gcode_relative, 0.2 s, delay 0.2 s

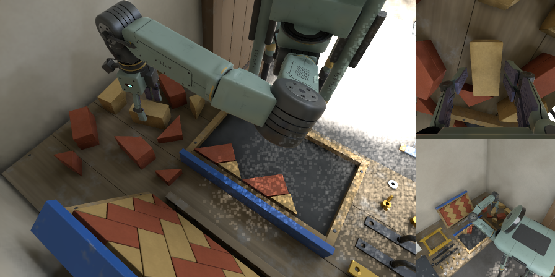R 522 -328 918, -1 0 -100, -99 -15 1, 64. Base. Camera 860 20 1454, -48 -23 -84, -42 91 -1

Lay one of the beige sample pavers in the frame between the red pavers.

G91 G1 X0.0 Y0.0 Z0.0 A0.0 B0.0 C0.0 S41.3
